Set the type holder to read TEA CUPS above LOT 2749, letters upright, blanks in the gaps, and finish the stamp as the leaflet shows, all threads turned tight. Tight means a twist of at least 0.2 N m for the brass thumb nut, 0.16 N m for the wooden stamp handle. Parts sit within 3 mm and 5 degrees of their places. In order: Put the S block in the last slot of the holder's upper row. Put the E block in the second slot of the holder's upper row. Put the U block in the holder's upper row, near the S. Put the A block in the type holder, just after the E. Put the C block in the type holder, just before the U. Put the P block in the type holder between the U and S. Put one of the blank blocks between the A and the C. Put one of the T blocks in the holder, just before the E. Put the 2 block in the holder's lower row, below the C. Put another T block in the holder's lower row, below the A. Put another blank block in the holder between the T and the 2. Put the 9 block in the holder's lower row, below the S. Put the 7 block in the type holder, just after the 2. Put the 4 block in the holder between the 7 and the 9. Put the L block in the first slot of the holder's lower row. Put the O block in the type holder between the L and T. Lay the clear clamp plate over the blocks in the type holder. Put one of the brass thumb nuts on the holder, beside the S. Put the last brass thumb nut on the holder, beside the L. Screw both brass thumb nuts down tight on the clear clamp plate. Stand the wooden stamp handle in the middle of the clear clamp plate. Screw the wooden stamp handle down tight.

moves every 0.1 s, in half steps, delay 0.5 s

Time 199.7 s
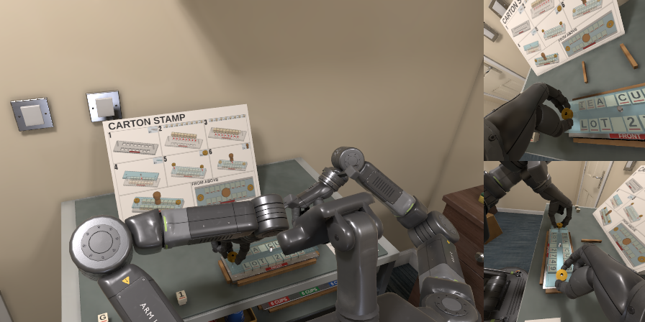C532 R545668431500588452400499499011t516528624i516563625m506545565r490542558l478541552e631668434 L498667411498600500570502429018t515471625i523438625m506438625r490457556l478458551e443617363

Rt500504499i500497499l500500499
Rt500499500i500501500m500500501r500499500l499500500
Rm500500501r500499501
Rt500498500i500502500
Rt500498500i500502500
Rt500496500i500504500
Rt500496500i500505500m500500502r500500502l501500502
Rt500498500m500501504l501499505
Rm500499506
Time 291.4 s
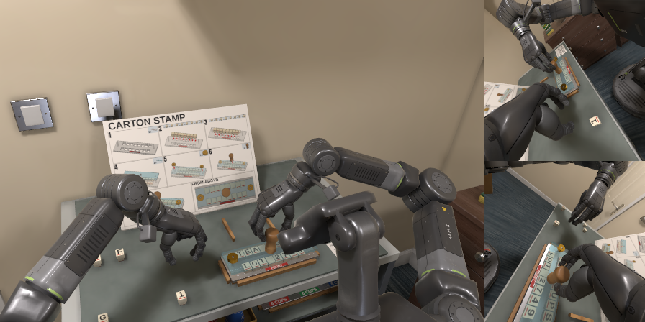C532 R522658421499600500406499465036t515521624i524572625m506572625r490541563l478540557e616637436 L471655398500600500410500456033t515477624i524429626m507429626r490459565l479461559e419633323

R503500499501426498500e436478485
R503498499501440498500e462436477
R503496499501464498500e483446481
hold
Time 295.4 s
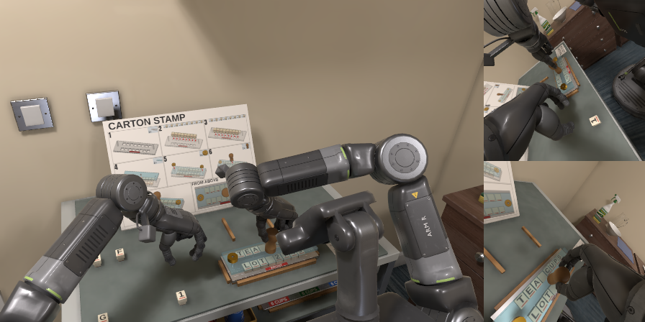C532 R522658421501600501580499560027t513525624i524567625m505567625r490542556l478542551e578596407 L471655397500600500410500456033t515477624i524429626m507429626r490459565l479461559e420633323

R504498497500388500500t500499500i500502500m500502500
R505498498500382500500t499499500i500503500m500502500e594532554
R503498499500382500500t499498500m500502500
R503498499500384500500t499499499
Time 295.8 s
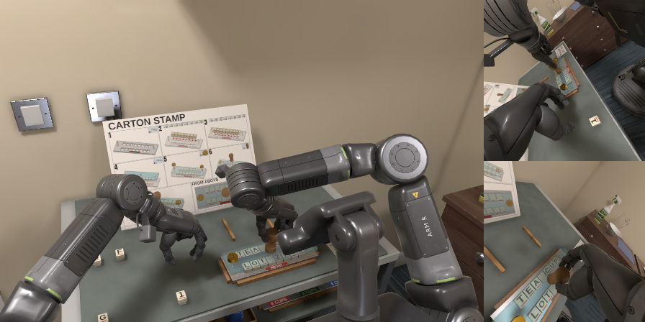C532 R522658421501600500577499563028t513525624i524568625m505567625r490543556l478542551e578596407 L471655397500600500410500456033t515477624i524429626m507429626r490459565l479461559e419633323

R504498497499384502500
R504498497499384502500
R504498500499388502500t501500500r500498502l500499501
R503500499500390500500t502500501i500501500m501501500r500499506l500498505
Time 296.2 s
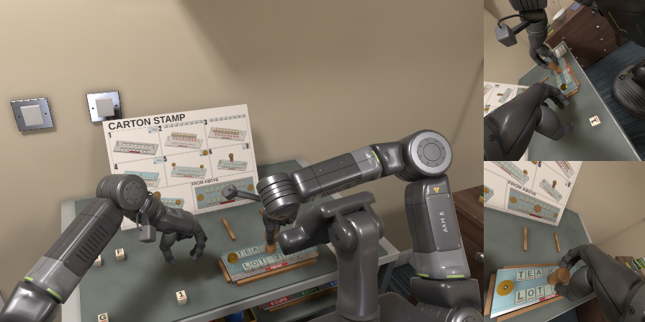C532 R522658421500600501503499600034t513522624i524570625m505570625r490542556l478542551e600601417 L471655397500600500410500456033t515477624i524429626m507429626r490459565l479461559e419633323

R502500501499392502500l500498504e529580532
R502498501499394502500r500500504l501499506
R502496501497394501500t501501500r500500502
R501500498498392499500r500500502l501500504
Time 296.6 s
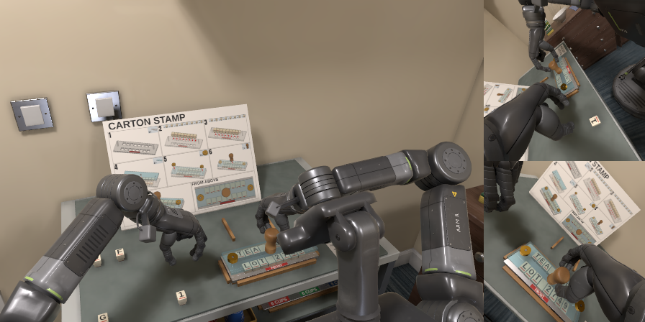C532 R522658421499600501427499568035t513521624i524571625m505571625r490542556l478542551e618618427 L471655398500600500410500456033t515477624i524429626m507429626r490459565l479461559e419633323

R500500500497386501500r500500502l500500502e433552528
R501498498499384502500r500500502
R501498498499384502500r500500502e403524513
R502496496500384500500e393504501
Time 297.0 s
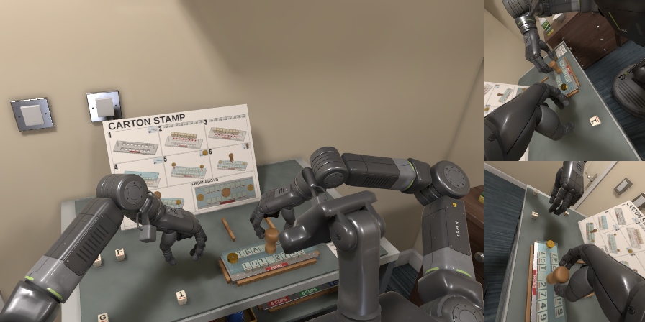C532 R522658421499600501400499498036t514521625i524572625m506572625r490540562l478539556e620633434 L471655397500600500410500456033t515477624i524429626m507429626r490459565l479461559e419632323

R502498496501392498500
R501498498501412498500
R503500499501426498500e434482486
R503498499501438498500e462440477
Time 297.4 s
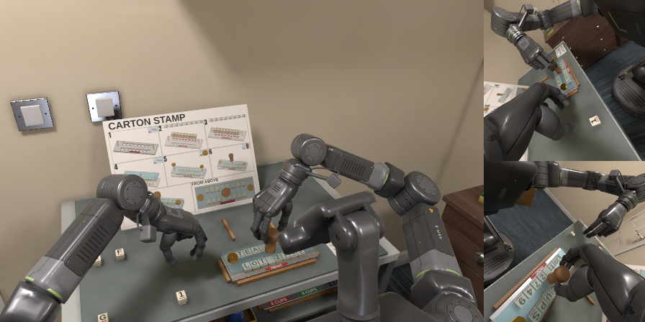C532 R522658421499600499434498425035t515522624i524572625m506572625r490540565l479539559e603642438 L471656398500600500410500456033t515477624i524429626m507429626r490459565l479461559e419633323

R504496497501462498500e481440480
hold
R504498500
hold
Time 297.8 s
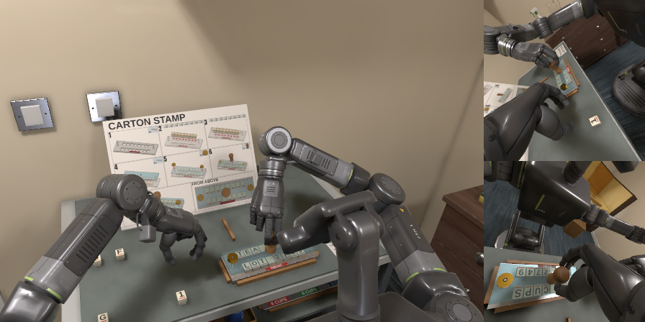C532 R521658421499600498494498400035t515522624i524572625m506572625r490540566l478539559e588642437 L471655397500600500410500456033t515477624i524429626m507429626r490459565l479461559e419633323

hold
hold
R502498496501502503500t500505500i500496500m500495500
R503498499501506503500
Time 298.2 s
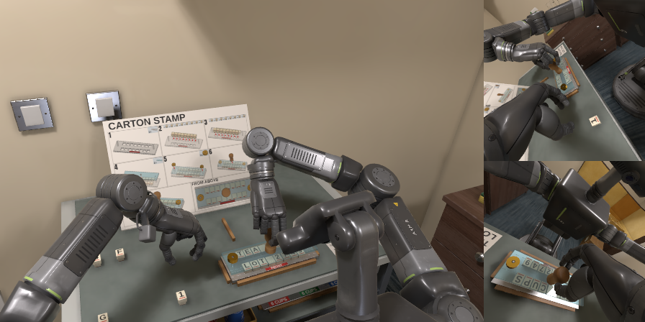C532 R521658421501600498524498403035t515522624i524572625m506572625r490540566l478539559e583633434 L471655397500600500410500456033t515477624i524429626m507429626r490459565l479461559e419632323

R504498500500512500500i500496500
R503498499500524500500t500501500i499500500m500499500
R503498499500558500500t501510498i499496499m500495498r500500499l500500499
R503498499500594500500t503519495i499492498m500491497r500500497l500500497e590492508
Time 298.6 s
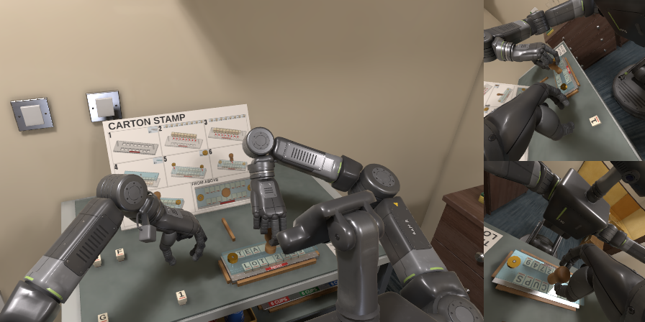C532 R522658421501600498523498403035t515522624i524572625m506572625r490540566l478539559e584633434 L471655398500600500410500456033t515477624i524429626m507429626r490459565l479461559e419633323

R504498500500612500500t504525492i499488497m500488495l501500497
R505498498500614500500t504523493r500500497e608478493
R504498497499614502500t504523493i498487497m499488496r500500497l501501498
R504498497499612502500l500501498e595458469
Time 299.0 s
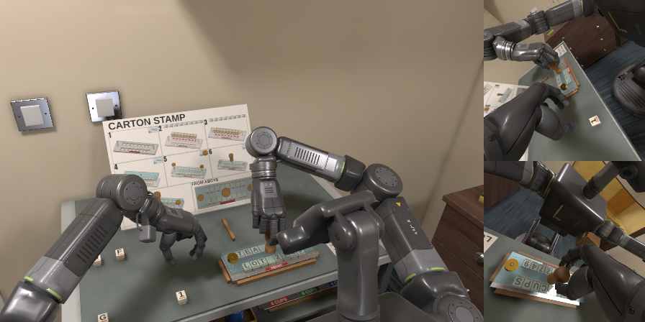C532 R521658421500600498509498400031t514524625i524570625m506569626r490540566l478539559e589633435 L471655397500600500410500456033t515477624i524429626m507429626r490459565l479461559e419633323

R504498497499610502500t505524493r500500497l500500498
R504498497502604501500r500500497l500500498
R502498496502602501500e535420441
R501498498500600500500r499501498l500501498
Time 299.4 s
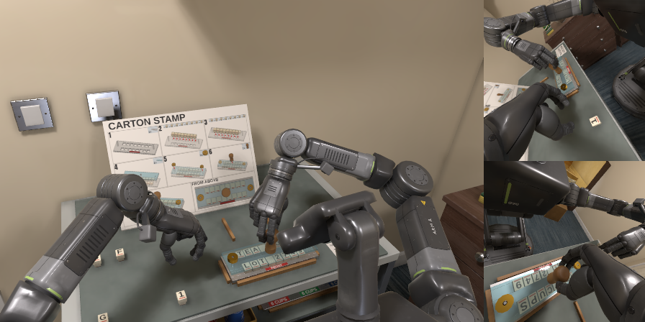C532 R521658421500600499443499418027t514526624i524569625m507568625r490540563l479539556e606630435 L471655398500600500410500456033t515477624i524429626m507429626r490459565l479461559e419633323

R501498498500600500500e489402426
R501498498502598501500
R501498498503594499500r500501499l500501499e451424436
R501498498503582499500e445460471
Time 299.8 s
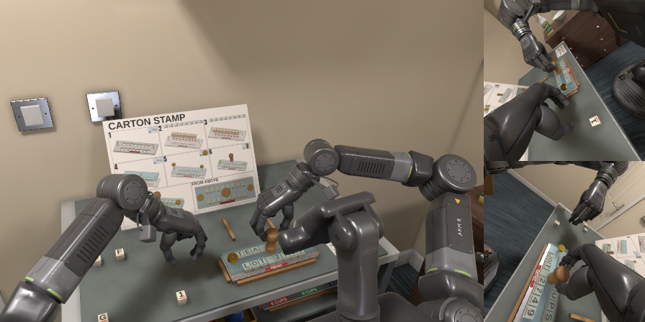C532 R522658421499600500400499492027t514526624i524569625m506567625r491540559l479540553e624615424 L471655397500600500410500456033t515477624i524429626m507429626r490459565l479461559e419633323

R500498500502568501500e448488501
R500498500502556501500t505525492r500501499e451500514
R500498500500548500500e452506517
R500498500501546498500e452510517
